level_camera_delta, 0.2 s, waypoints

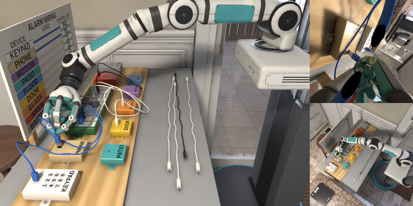R -302 443 619, -7 52 -85, -53 -74 -41, 16, tips 0 32 87, 5 -3 142, -4 -9 126, -6 3 143, 18 4 104. Base. Camera 1377, -1 49 87, 100 1 0

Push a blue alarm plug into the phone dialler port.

R499503500500500500505t500496513i488506491m492493486r510492492l502502491
